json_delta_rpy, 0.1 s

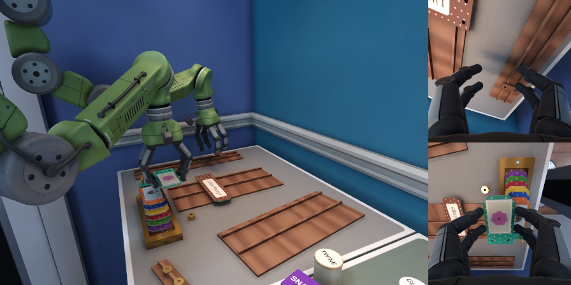R 312 -38 108, 1 0 -100, -100 9 -1, 53, tips 18 -35 147, 18 34 147, -18 34 147, -18 -34 147. L 549 180 72, 10 -5 -99, -25 97 -8, 62, tips 18 39 146, 18 -39 146, -18 -39 146, -18 39 146. Base. Camera 154 -626 386, 43 85 -31, 88 -46 -5

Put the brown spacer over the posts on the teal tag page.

{"right": {"position": {"x": -7.4, "y": 5.4, "z": 1.3}, "grip": 0.30}, "left": {"position": {"x": 14.1, "y": 8.4, "z": -2.8}, "rotation": {"roll": 1.1, "pitch": -1.2, "yaw": -3.9}, "grip": 0.50}}
